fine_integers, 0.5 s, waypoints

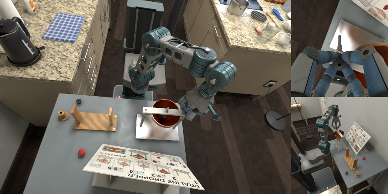R 474 217 246, 0 0 -100, -37 -93 0, 19, tips 0 -19 157, 20 0 157, 0 19 157, -19 0 157. Base. Camera 778 -69 846, -51 12 -85, 0 99 14
47387,21699,24621,30830,-5867,-47,1938,0,-1894,15699,1950,0,15666,0,1944,15720,-1898,0,15677,0,0,0

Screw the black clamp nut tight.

47407,21599,24766,30814,-6093,-28,3369,0,-2820,15736,2872,0,15690,0,2868,15762,-2782,0,15730,15,0,0
